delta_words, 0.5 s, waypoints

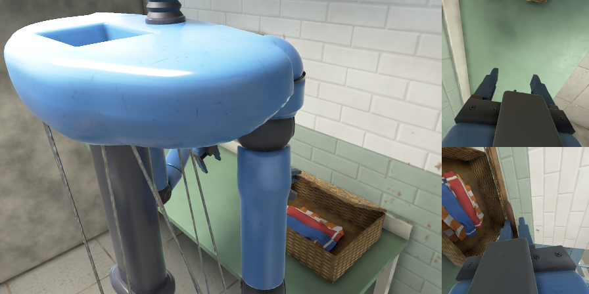R 232 630 973, 71 31 63, 23 -95 21, 17. L -61 731 1232, 25 94 24, -68 34 -65, 71. Base. Camera 1772, -1 47 88, 100 3 0

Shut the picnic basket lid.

R left 20 down 45 near 18 tipnear 1 tipleft 1 close 1 B500500500
